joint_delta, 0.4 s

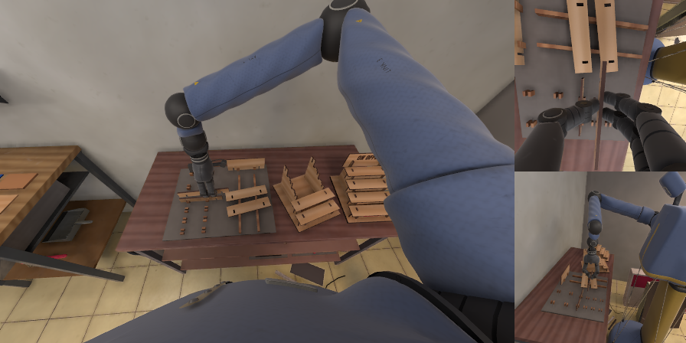R joints 101 3 -108 113 -69 7 15, 534 169 179, -6 0 -100, -100 -6 6, 0, tips 0 -11 176, 15 12 177, -15 11 178. Torso joints 798. Camera 134 -5 788, 62 -3 -78, -5 -100 0

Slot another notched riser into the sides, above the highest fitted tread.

R534600466578516502433500t500522488i500482491m500482492
